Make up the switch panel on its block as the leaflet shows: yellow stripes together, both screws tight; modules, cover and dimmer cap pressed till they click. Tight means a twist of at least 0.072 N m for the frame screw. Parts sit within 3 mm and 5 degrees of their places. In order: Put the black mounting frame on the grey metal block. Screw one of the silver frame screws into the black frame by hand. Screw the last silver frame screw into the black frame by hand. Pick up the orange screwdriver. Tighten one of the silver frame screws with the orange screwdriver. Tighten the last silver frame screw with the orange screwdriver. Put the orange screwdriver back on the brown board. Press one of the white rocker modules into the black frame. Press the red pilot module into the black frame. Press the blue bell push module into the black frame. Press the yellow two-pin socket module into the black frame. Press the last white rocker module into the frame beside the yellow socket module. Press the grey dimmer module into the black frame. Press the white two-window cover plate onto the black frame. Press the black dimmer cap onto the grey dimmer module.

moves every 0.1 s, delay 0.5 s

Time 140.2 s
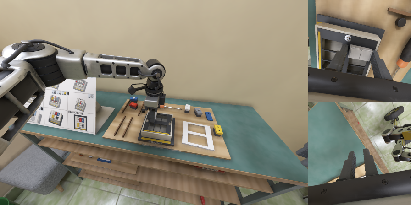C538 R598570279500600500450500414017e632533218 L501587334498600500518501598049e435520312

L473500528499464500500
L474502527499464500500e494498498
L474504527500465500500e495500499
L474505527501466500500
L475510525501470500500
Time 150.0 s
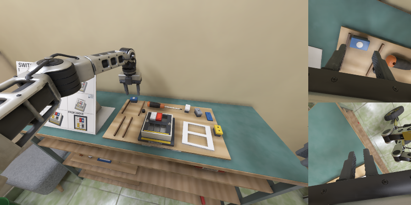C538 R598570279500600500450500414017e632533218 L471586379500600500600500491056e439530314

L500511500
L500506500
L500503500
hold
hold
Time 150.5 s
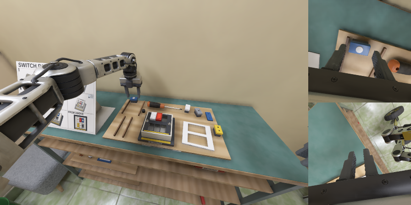C538 R598570279500600500450500414017e632533218 L471592379500600500599500489056e440533314

L500500500500501500460
L500499500500501500460
L500500500500500500460
L500500500
hold
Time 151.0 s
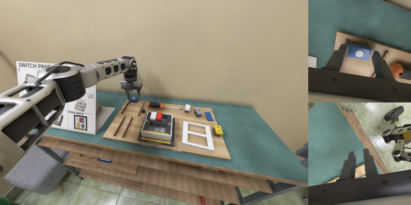C538 R598570279500600500450500413017e632533218 L471595379500600500599500489056e440534314

hold
L500500500500500500460
L500500500500500500490
L500500500500500500490
L500500500500500500490
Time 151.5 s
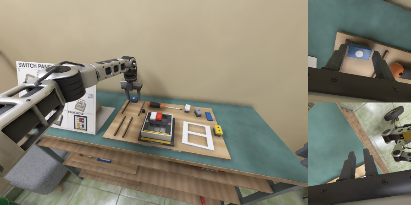C538 R598570279500600500450500413017e632533218 L471595379500600500599500489043e440534314

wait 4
L500489499500497500500
L503478497500493500500
L511469489500486500500
L520467478500478500500
L528472469500470500500e487479496
L534481462499465500500e492482496
L536489460499463500500e497486497
L537493460500462499500
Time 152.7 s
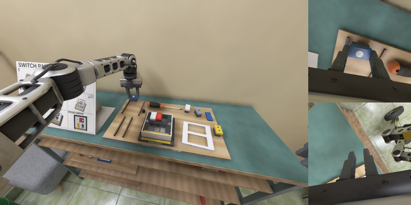C538 R598570279500600500450500414017e632533218 L472589378500600500600500497043e438530314

L537493460500462499500
L537494459499462500500
L538495459499464500500
L537498459500466499500
L533502464500472499500
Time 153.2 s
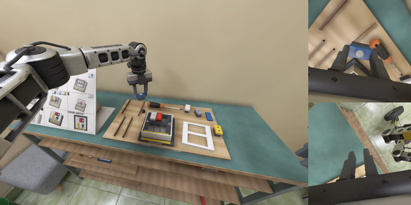C538 R598571279500600500450500413017e632533218 L489577360499600501584500554043e434521312

L527508471500479500500
L516514483499488500500
L505516494499495499500
L500510500500498499500
hold
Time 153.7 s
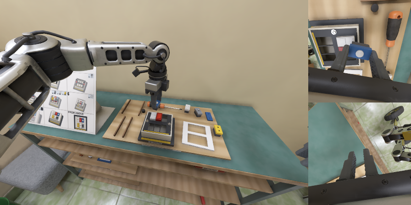C538 R598571279500600500450500414017e632533218 L509575338500600501533499594043e442517312

hold
hold
hold
L500502500500500502500
L500504500499500503500
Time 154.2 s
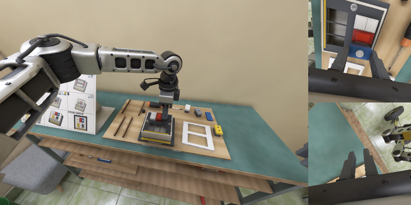C538 R598571279500600500450500413017e632533218 L515581332500600500518500598043e445518313

L500506500
L500506500
L500506500
L500504500
L500502500
hold
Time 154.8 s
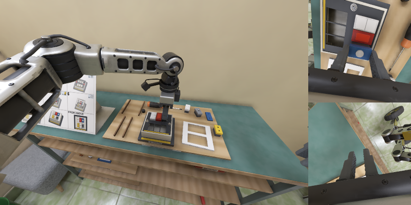C538 R598571279500600500450500413017e632533218 L514582332498600499518501598043e447519313

hold
L500505500
L500509500
L500512500
L500512500
L500513500
L499513500
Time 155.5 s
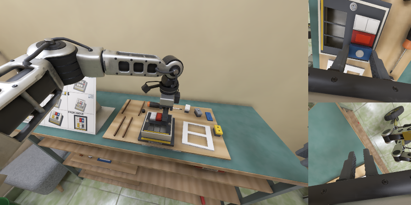C538 R598571279500600500450500413017e632533218 L515584332498600500518501598043e447520313

L499511500
hold
hold
R496501509500499500538 L500506500
R490502517500497500500 L500502500500500501514e502495499
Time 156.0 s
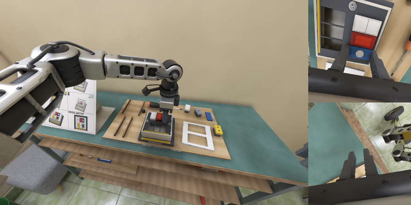C538 R598571280500600500450500413017e632533218 L515587332498600500518500598043e447522314

R485503526500496500500 L500501500500500501506e501496499
R481503532500495500500 L500498500e502499500
R477504538500493500500 L500489500e499495499
R476505541500491500500 L498479499e496490498
R476506541500491500500 L488470496e486484496
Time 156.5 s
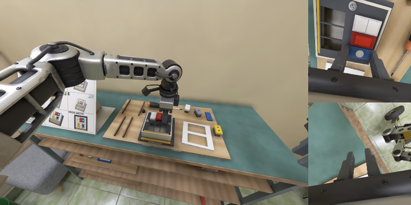C538 R596571283500600500452500412054e632534223 L515587332498600500518500598048e447521313

R475507541500491500500 L476467492e475482494
R476511539501491500500 L464472487500500499500e461484491
R478515536501492500500 L455481484
R483520528501494500500 L450488482
R489523520501496500500 L449493482
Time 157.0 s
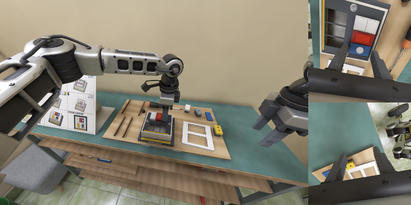C538 R584573303499600499464499407055e627536248 L512579331497600500518500598049e444517312

R495521510501497500500 L449496481499500500500
R498515503 L449496482
R500507500 L449496482
R501503500 L448496482500500500500e454508465
L448496481e455510460
